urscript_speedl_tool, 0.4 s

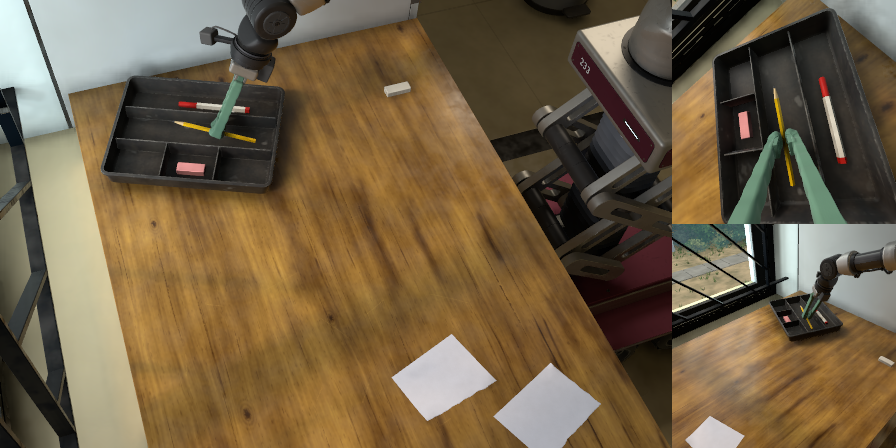R -171 1109 966, -37 91 -17, 6 20 98, 5. Camera 1150, 3 83 56, 100 -4 0

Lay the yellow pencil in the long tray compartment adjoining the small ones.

speedl(in_tool([-0.009, 0.004, 0.023, -0.01, 0.01, 0.01]), a=5)
rq_move(202)
